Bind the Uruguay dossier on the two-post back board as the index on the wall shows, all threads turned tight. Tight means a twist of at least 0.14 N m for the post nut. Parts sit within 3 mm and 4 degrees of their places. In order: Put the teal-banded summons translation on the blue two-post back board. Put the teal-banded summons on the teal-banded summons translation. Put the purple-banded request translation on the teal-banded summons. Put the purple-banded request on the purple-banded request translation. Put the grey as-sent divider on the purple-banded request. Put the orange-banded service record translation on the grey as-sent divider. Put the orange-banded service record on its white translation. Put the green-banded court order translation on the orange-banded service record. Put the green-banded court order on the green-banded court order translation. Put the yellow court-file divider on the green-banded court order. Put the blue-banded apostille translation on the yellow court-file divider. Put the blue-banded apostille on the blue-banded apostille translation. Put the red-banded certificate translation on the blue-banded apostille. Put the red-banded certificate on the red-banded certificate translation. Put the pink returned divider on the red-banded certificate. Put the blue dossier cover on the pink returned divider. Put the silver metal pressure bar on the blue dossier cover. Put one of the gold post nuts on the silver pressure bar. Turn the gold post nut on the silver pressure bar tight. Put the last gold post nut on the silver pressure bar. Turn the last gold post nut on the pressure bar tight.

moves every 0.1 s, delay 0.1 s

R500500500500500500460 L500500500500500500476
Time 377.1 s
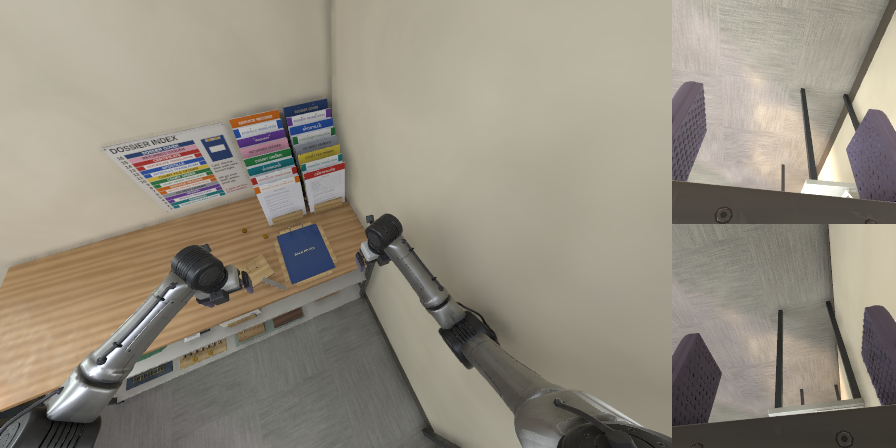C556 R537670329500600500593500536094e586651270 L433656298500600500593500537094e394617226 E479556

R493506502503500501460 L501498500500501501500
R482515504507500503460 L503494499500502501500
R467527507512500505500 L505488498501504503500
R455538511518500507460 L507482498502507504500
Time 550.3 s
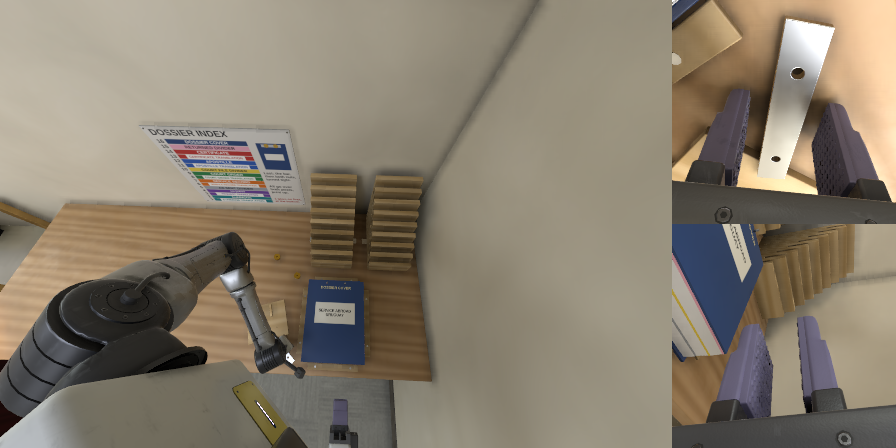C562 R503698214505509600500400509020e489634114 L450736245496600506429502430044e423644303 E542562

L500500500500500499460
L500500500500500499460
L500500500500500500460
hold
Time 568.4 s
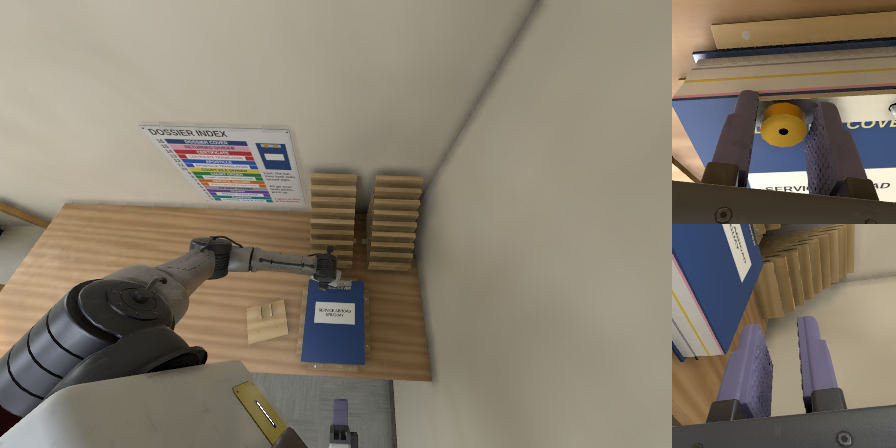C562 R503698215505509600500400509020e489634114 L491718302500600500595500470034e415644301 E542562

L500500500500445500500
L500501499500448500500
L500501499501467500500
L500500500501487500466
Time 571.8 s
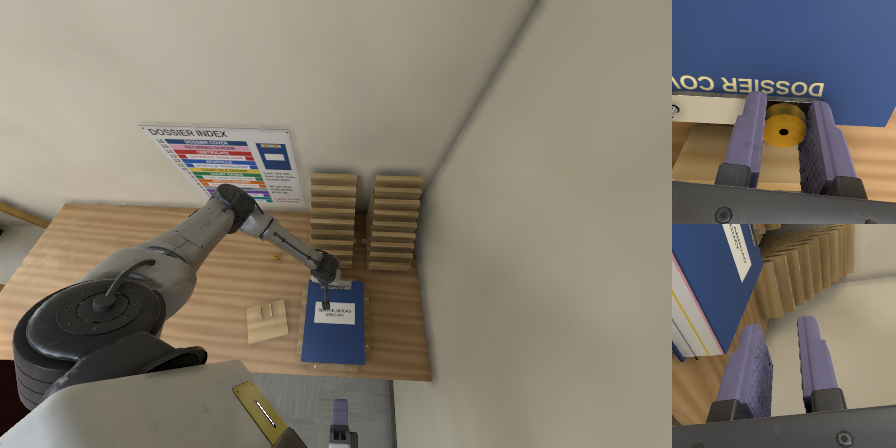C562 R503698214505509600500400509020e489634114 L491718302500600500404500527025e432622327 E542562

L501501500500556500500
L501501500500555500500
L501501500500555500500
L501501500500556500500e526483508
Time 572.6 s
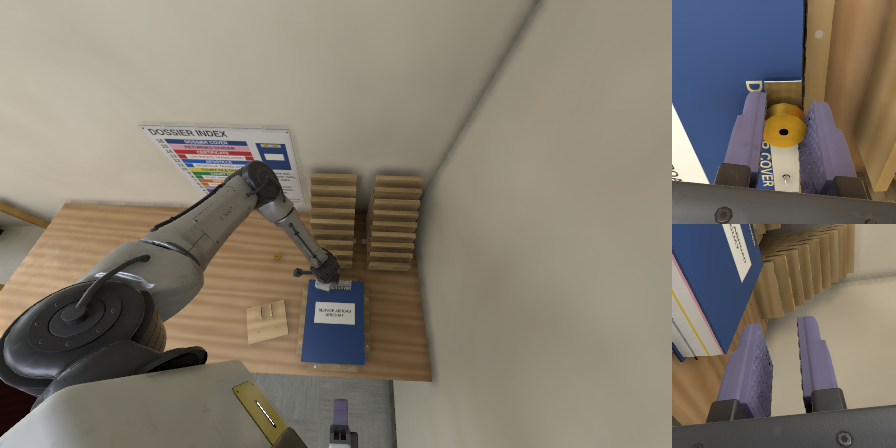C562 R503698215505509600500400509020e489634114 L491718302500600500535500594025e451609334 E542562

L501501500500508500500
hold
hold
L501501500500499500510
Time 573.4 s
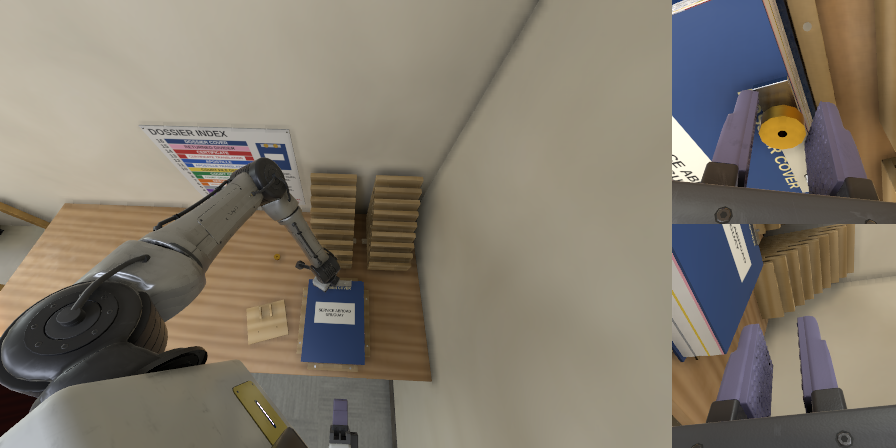C562 R503698215505509600500400509020e489634114 L491719302499600500551500586034e454607334 E542562

L501499499500477499500
L500500499500456500500
L499500499500446500500
L500500500500444500500
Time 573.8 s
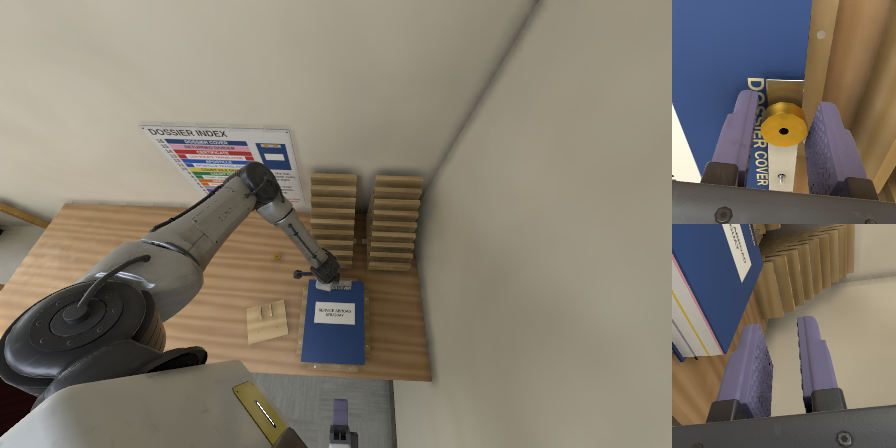C562 R503698215505509600500400509020e489634114 L491718302500600500510500600034e449610333 E542562

L500500500500444500500
L500500500500444500500
L500500500500445500500
L500501500500445500500
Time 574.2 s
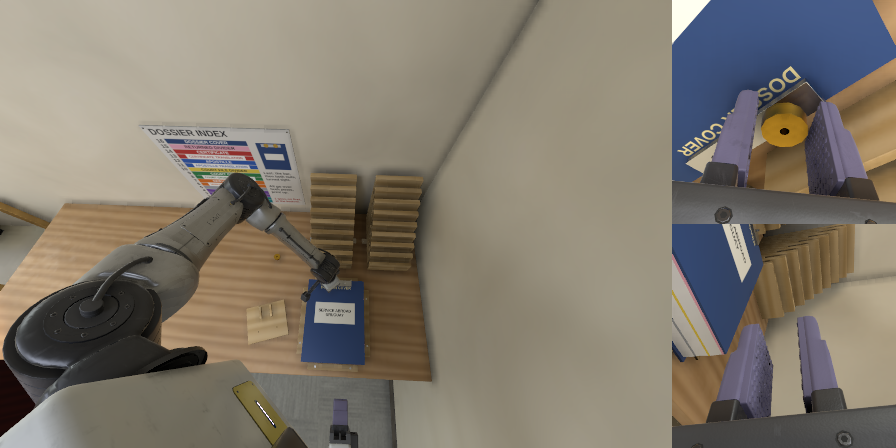C562 R503698215505509600500400509020e489634114 L491718302500600500440500580034e438617330 E542562

L500501500500444500500
L500500500500444500500
L500500500501445500500
L500500500501445500500e488512489
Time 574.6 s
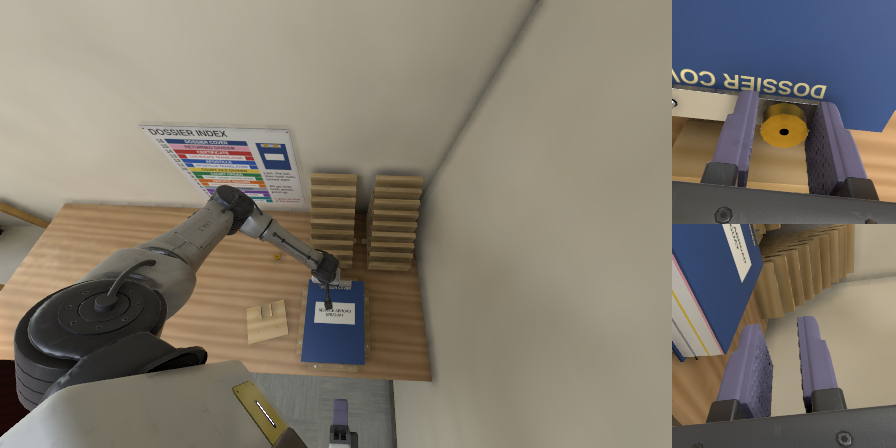C562 R503698215505509600500400509020e489634114 L491718302500600500400500499034e430624326 E542562

L500500500500444500500
L500500500500444500500
L500501500500445500500
L500500499500445500500
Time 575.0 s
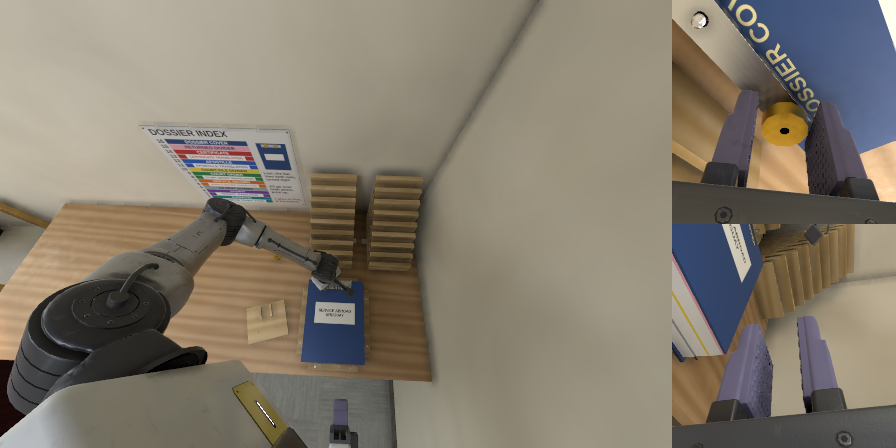C562 R503698215505509600500400509020e489634114 L491719302500600500434500425034e424629320 E542562

L500500500500444500500
L500500500501444500500e491512486
L500500500501445500500
L501500500500445500500
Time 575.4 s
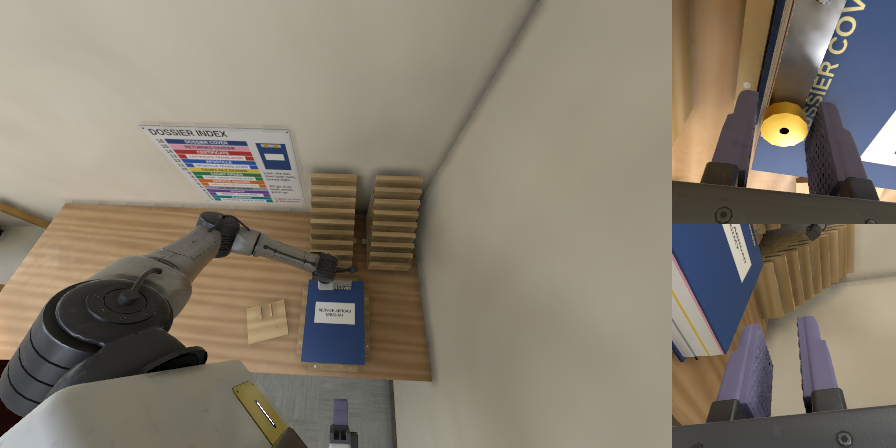C562 R503698215505509600500400509020e489634114 L491718302500600500501500400034e420635314 E542562

L500501500500444500500
L500501499500444500500
L500500499500445500500e493513481
L500500500500445500500
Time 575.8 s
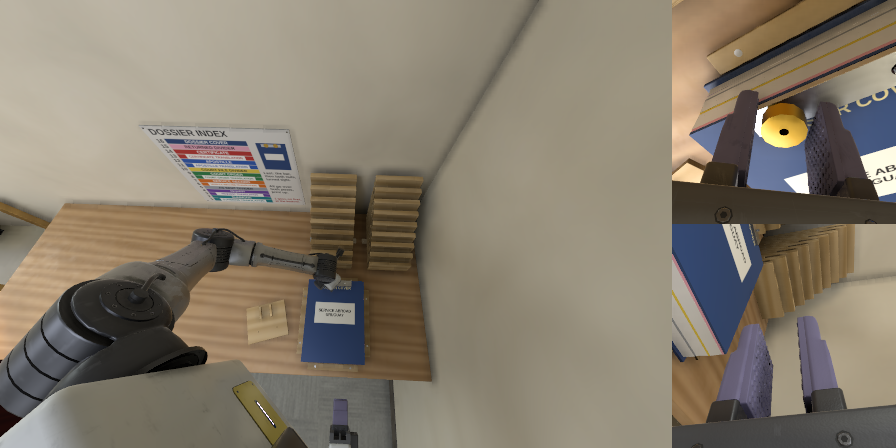C562 R503698215505509600500400509020e489634114 L491719302500600500582500442034e416641306 E542562

L500500501501444500500
L500500500501444500500
L500500499500445500500e498513474
L500500500500445500500
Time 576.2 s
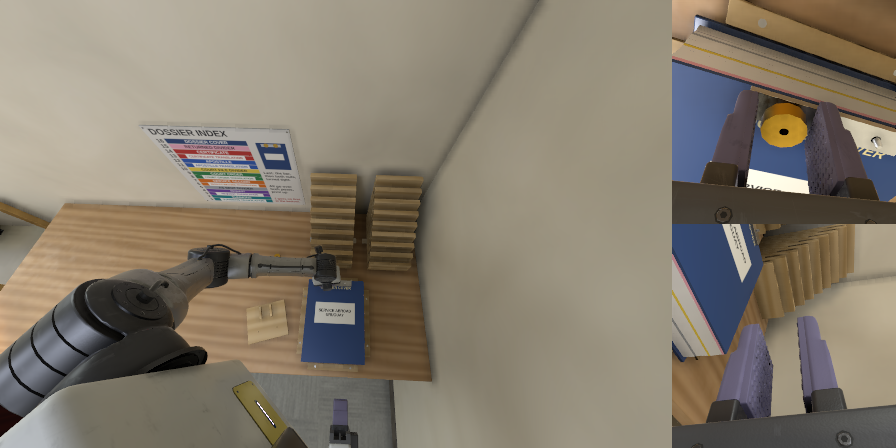C562 R503698214505509600500400509020e489634114 L491718302500600500598500522034e414647296 E542562

L500500500501449500500
L500501499501455500466
L500500500500469500500e502507484
L500500501500484500500
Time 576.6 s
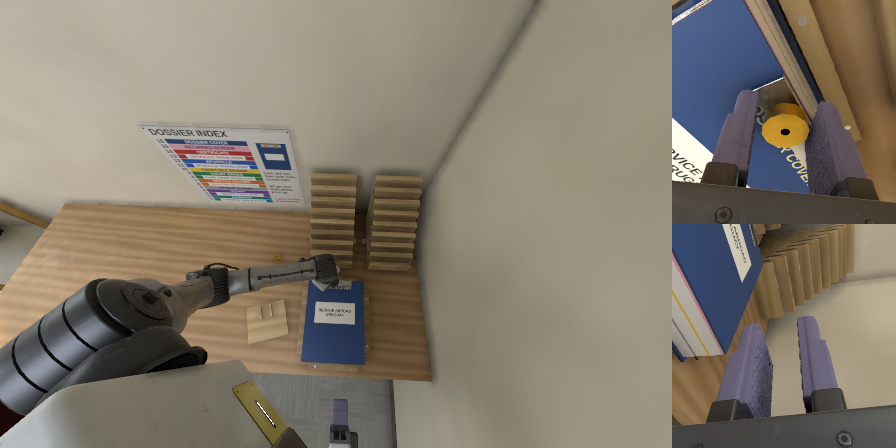C562 R503698214505509600500400509020e489634114 L491719302500600500559500581034e414653283 E542562

L500500501501494500500
L500500500
L500500500500500500500
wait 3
L500500500500524500500
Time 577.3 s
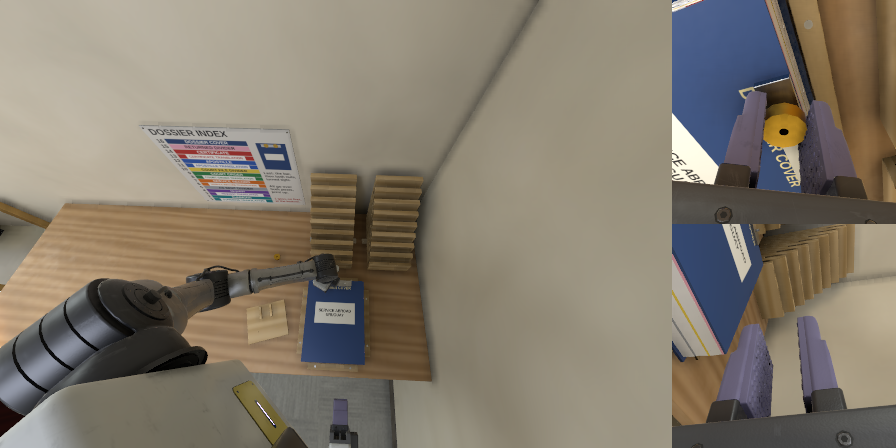C562 R503698215505509600500400509020e489634114 L491719302500600500552500586025e414654282 E542562

L500500500500547500500
L500500500500555500500e498485533
L500500500500556500500
L500500500500556500500
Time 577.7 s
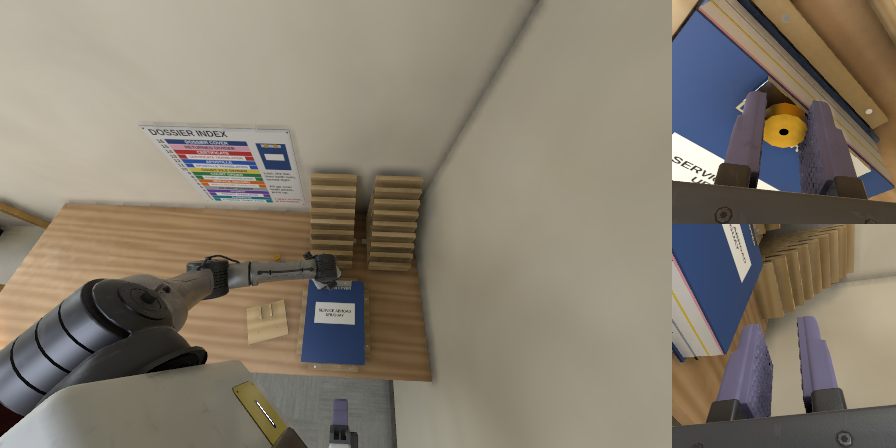C562 R503698215505509600500400509020e489634114 L491719302500600500589500546025e414650291 E542562

L500500500500556500500
L500500500500556500500
L500500500500556500500e506484525
L500500500500555500500
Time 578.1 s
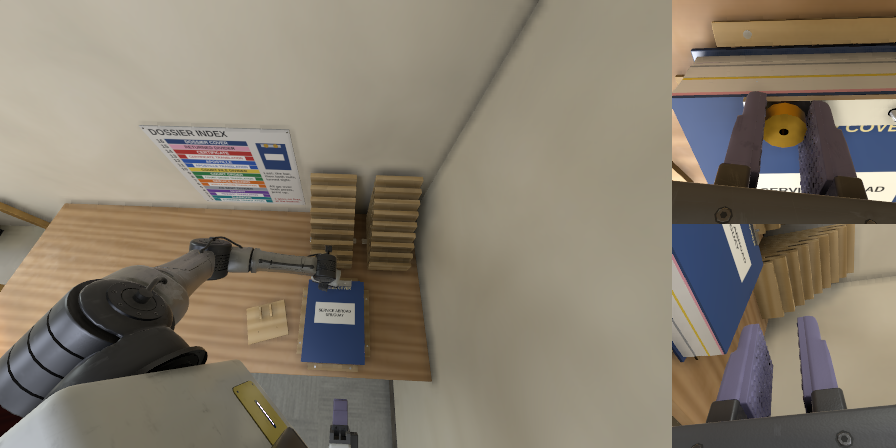C562 R503698215505509600500400509020e489634114 L491719302500600500597500475025e415644302 E542562

L500500500500555500500
L500500500500556500500
L500500500500556500500
L500500500500556500500
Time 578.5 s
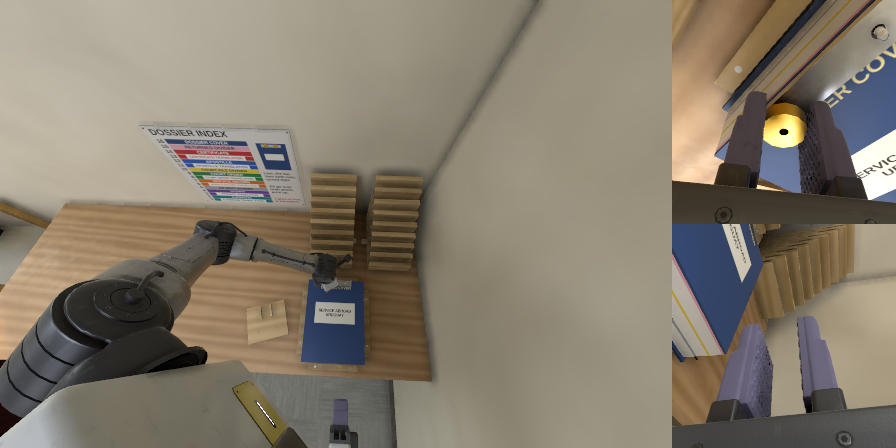C562 R503698215505509600500400509020e489634114 L491719302500600500537500407025e418638311 E542562

L500500500500555500500e511486518
L500500500500555500500
L500500500500556500500
L500500500500556500500
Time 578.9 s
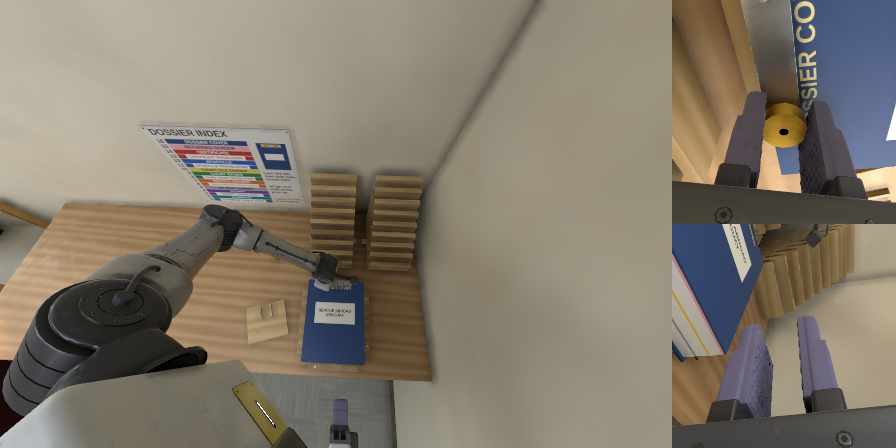C562 R503698215505509600500400509020e489634114 L491719302500600500465500406025e422632318 E542562

L500500500500556500500
L500500500500556500500
L500500500500555500500e516485513
L500500500500555500500
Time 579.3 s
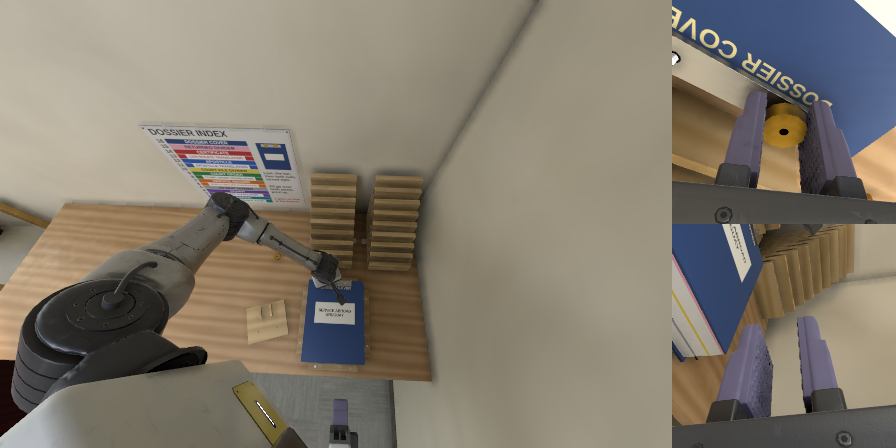C562 R503698215505509600500400509020e489634114 L491719302500600500407500464025e427626324 E542562

L500500500500556500500
L500500500500556500500
L500500500500556500500
L500500500500556500500
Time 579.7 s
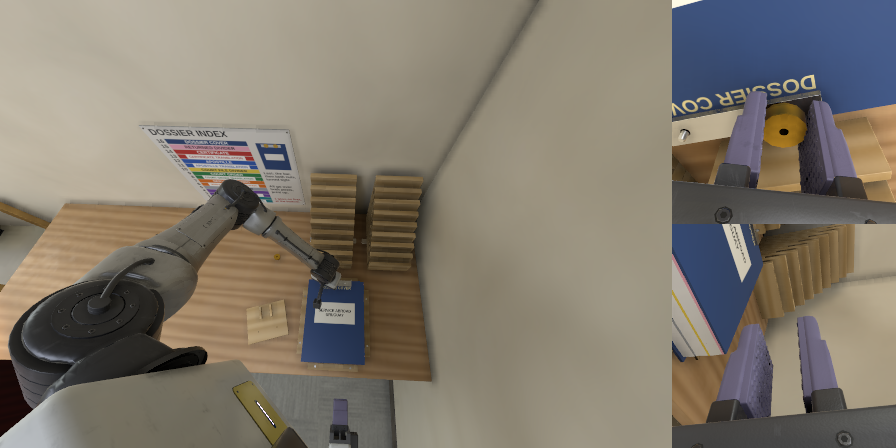C562 R503698215505509600500400509020e489634114 L491719302500600500416500554025e435620329 E542562

L500500500500556500500
L500500500500555500500e525484508
L500500500500555500500
L500500500500556500500
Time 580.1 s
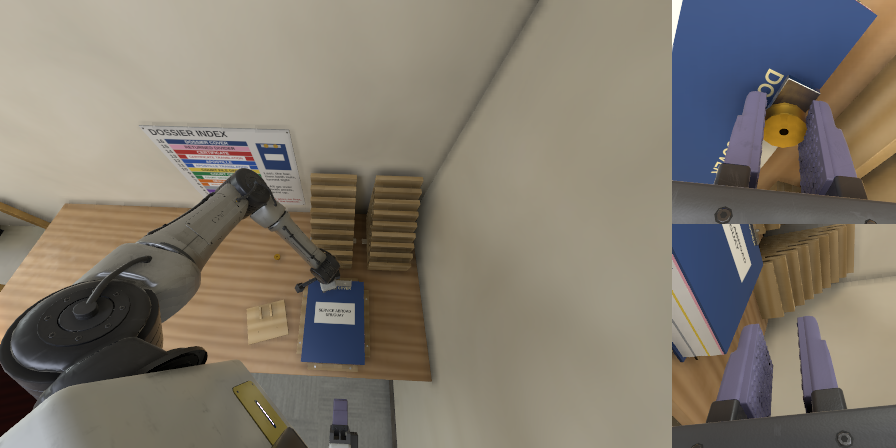C562 R503698215505509600500400509020e489634114 L491719302500600500483500599025e444614332 E542562

L500500500500551500500
L500500500500532500500
hold
hold
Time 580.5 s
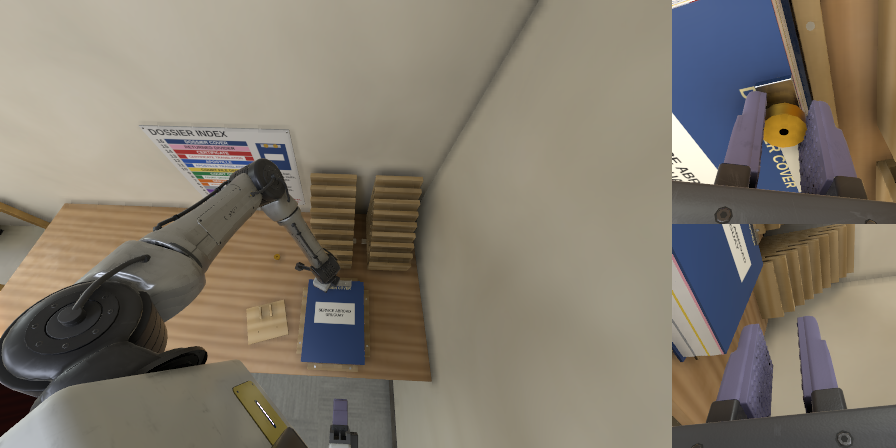C562 R503698215505509600500400509020e489634114 L491719302500600500550500587025e454607334 E542562

L500500500500500500500
L500500500500500500510
L500500500500500500509
hold
hold
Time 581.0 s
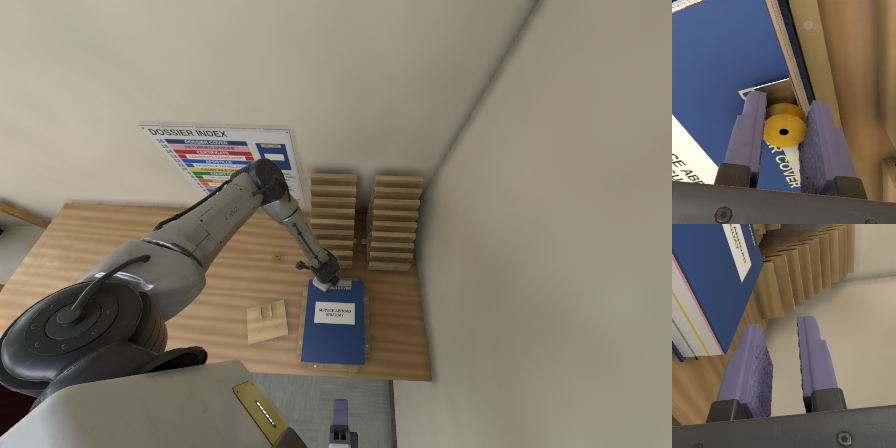C562 R503698215505509600500400509020e489634114 L491719302500600500551500586028e454607334 E542562

hold
hold
L500500500500496500500
L500500500500477500500
L500500500500456500500
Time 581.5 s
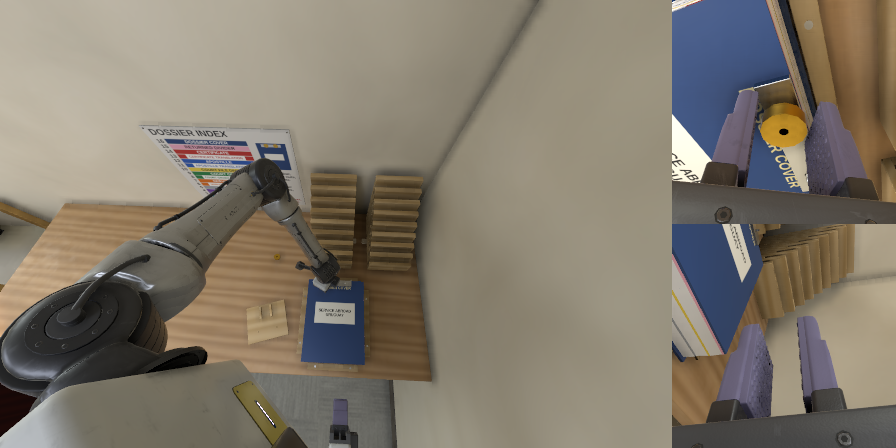C562 R503698215505509600500400509020e489634114 L491719302500600500549500587034e453607334 E542562

L499500500500446500500
L500500500500444500500
L500500500500444500500
L500501500500444500500
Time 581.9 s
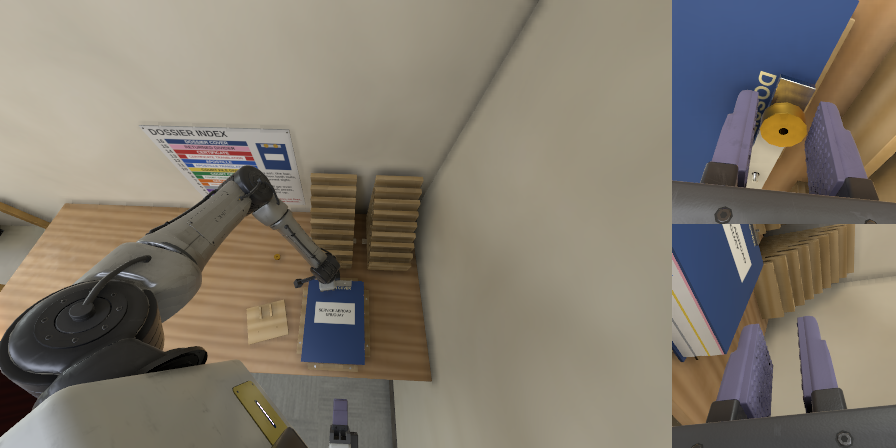C562 R503698215505509600500400509020e489634114 L491719302500600500489500599034e443614332 E542562

L500501500500445500500
L500500500501445500500
L500500500501444500500
L500500499500444500500
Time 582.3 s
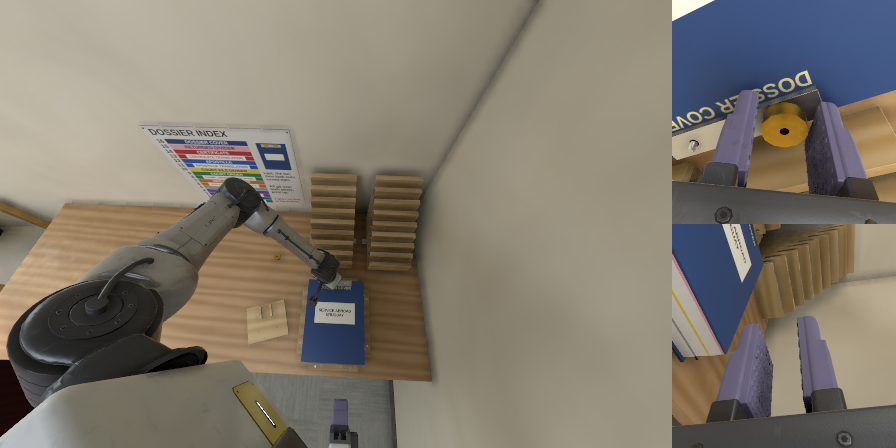C562 R503698215505509600500400509020e489634114 L492719302500600500413500550034e434621328 E542562

L500500499500445499500
L500500500500445500500
L500500500500444500500e488512489
L500500500501444500500
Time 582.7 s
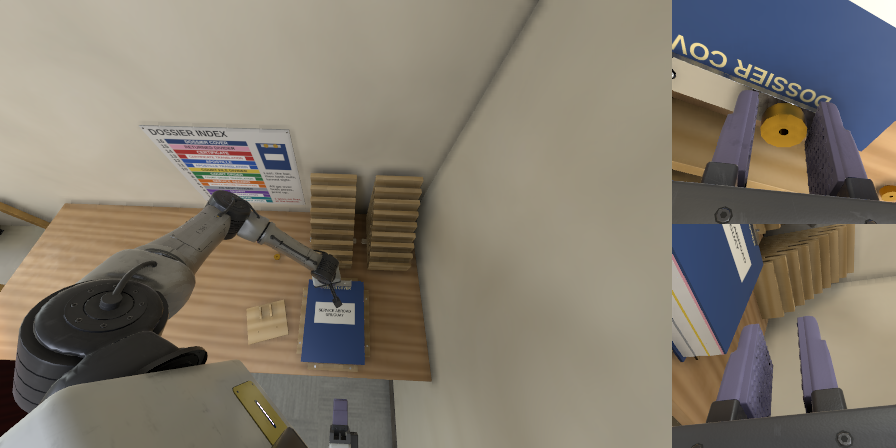C562 R503698215505509600500400509020e489634114 L491719302500600500405500469034e427627323 E542562

L500500500500445500500
L500501500500445500500
L500501500500444500500
L500500500500444500500
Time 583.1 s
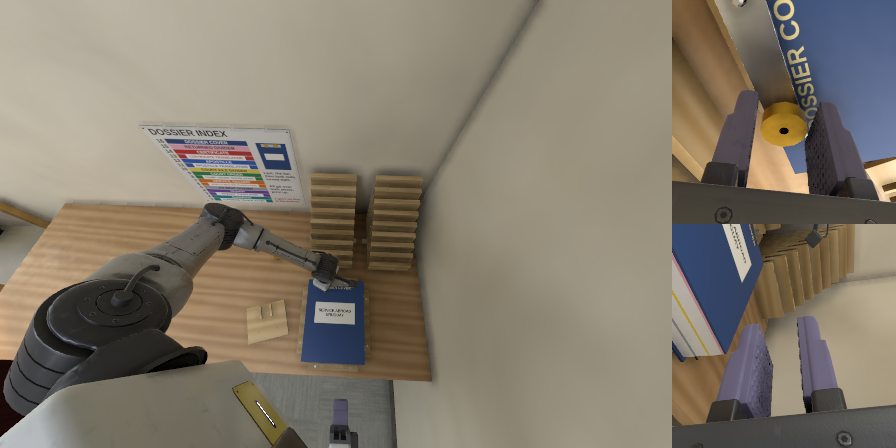C562 R503698215505509600500400509020e489634114 L491719302500600500460500408034e422632317 E542562

L500500500500445500500e492511485
L501500500500444500500
L501500500501444500500
L500500499501445500500
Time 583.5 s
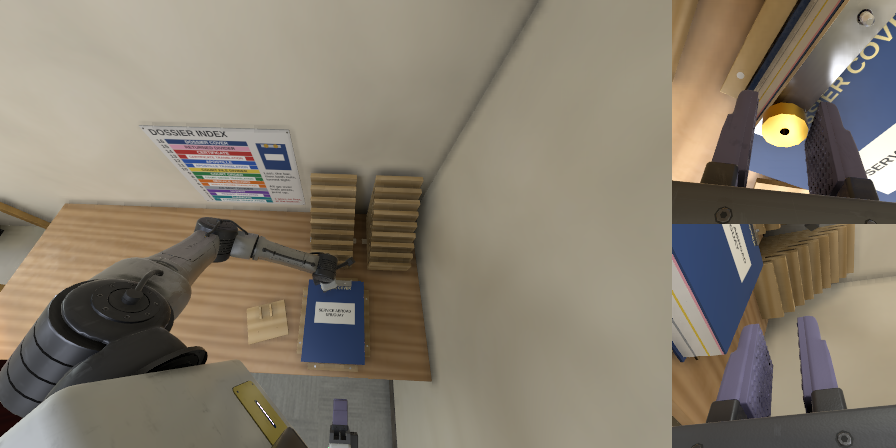C562 R503698215505509600500400509020e489634114 L492719302500600500541500409034e418638310 E542562

L499500499500445500500
L500500500500444500500e494513480
L500500500500444500500
L501500500500445500500
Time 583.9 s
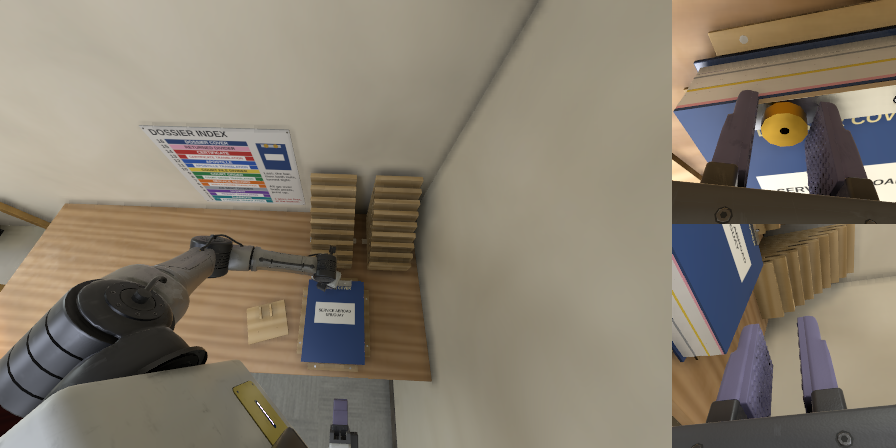C562 R503698215505509600500400509020e489634114 L491719302500600500592500460034e415644301 E542562

L500501499500445500500
L500501500501445500500e499514473
L500500500501447500500
L500499500500453500466
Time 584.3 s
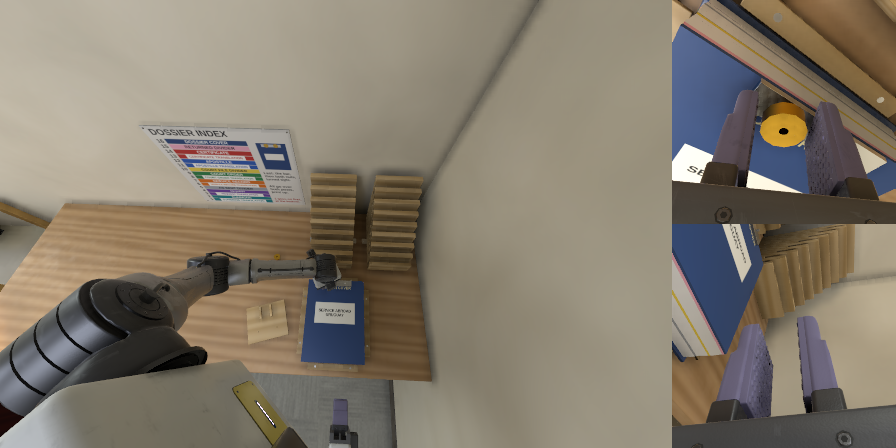C562 R503698215505509600500400509020e489634114 L492719302500600499591500541034e414650290 E542562

L500500500500468500500
L500501500501484500500
L500500501501494500500
hold
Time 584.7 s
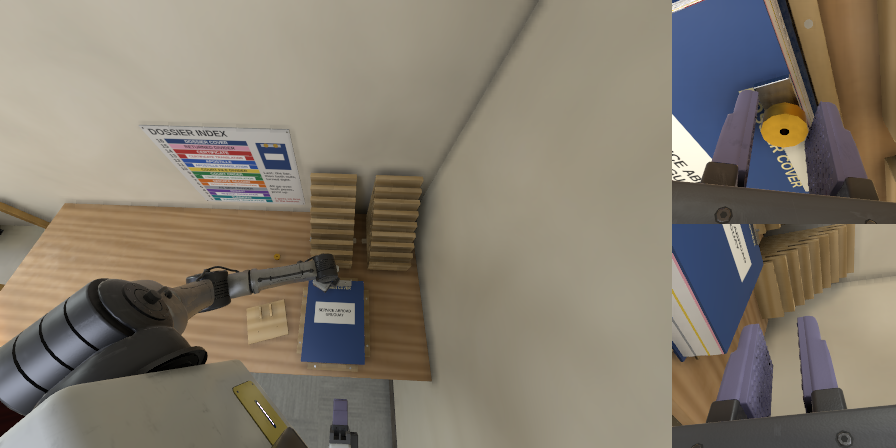C562 R503698215505509600500400509020e489634114 L491719302500600500551500586033e415654281 E542562

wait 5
L501499500
hold
hold
L501499500500511500500
L501500500500520500500e498494515
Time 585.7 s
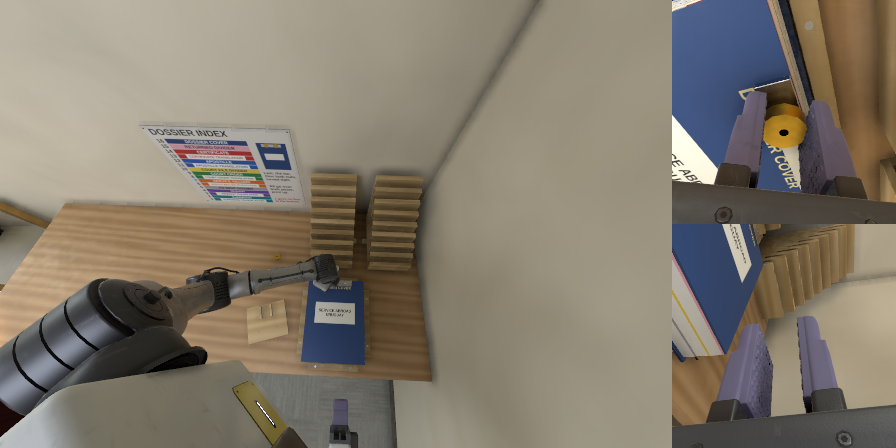C562 R503698215505509600500400509020e489634114 L491719302500600500550500586025e415654281 E542562

L501500500500515500500
hold
hold
L501500500500511500500
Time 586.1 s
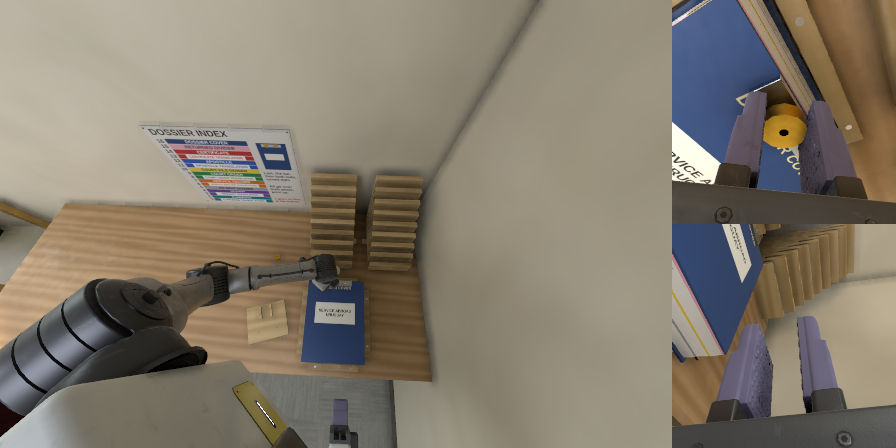C562 R503698215505509600500400509020e489634114 L491719302500600500566500575025e414653285 E542562

L501500500500520500500
L501500500500515500500
hold
hold
